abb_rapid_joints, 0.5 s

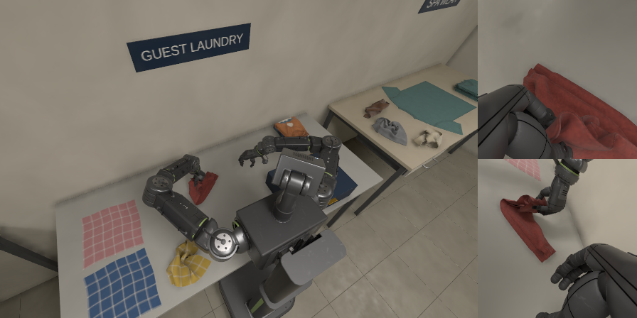R joints 85 59 -91 121 77 -50 13, 468 -129 161, 0 0 -100, 61 79 0, 37, tips 13 15 105, 18 64 105, 3 64 105, -11 65 102, -23 66 92. L joints 100 30 -125 86 106 -51 -19, 530 148 71, -16 41 -90, -35 83 44, 1, tips 10 -25 104, 18 -39 104, 3 -39 106, -11 -40 102, -23 -39 92. Torso joints 716. Base. Camera -147 306 1116, 54 -34 -77, -48 -88 5
T_ROB_R: MoveAbsJ [84.7,58.6,-90.8,120.7,76.7,-50.3,13.3], vmax, fine, tool0;
T_ROB_R: g_MoveTo 36.8;
T_ROB_R: Set_thumb [13.0,14.6,104.6];
T_ROB_R: Set_index [17.5,63.7,105.2];
T_ROB_R: Set_middle [3.2,64.3,105.4];
T_ROB_R: Set_ring [-10.7,64.6,102.2];
T_ROB_R: Set_little [-23.4,66.0,91.9];
T_ROB_L: MoveAbsJ [100.0,29.9,-124.7,85.9,105.7,-51.0,-19.3], vmax, fine, tool0;
T_ROB_L: g_MoveTo 1.5;
T_ROB_L: Set_thumb [10.1,-24.8,104.3];
T_ROB_L: Set_index [18.0,-38.7,104.4];
T_ROB_L: Set_middle [3.3,-39.0,105.9];
T_ROB_L: Set_ring [-11.0,-39.7,102.4];
T_ROB_L: Set_little [-23.2,-39.4,91.8];
Set_torso [715.5];
Set_base [0.0,0.0,0.0];

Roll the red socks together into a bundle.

T_ROB_R: MoveAbsJ [84.9,58.7,-90.7,120.8,77.1,-50.6,13.1], vmax, fine, tool0;
T_ROB_R: g_MoveTo 36.7;
T_ROB_R: Set_thumb [12.8,13.9,104.2];
T_ROB_R: Set_index [17.5,63.6,105.0];
T_ROB_R: Set_middle [3.3,63.5,105.3];
T_ROB_R: Set_ring [-10.6,65.0,102.0];
T_ROB_R: Set_little [-23.3,66.1,91.9];
T_ROB_L: MoveAbsJ [92.6,13.1,-124.8,64.8,107.2,-66.2,-11.7], vmax, fine, tool0;
T_ROB_L: g_MoveTo 0.0;
T_ROB_L: Set_thumb [19.4,-70.7,75.4];
T_ROB_L: Set_index [13.4,-14.7,88.7];
T_ROB_L: Set_middle [5.1,-24.6,96.7];
T_ROB_L: Set_ring [-10.5,-38.7,102.5];
T_ROB_L: Set_little [-23.1,-39.3,91.8];
Set_torso [714.2];
Set_base [0.0,0.1,0.0];
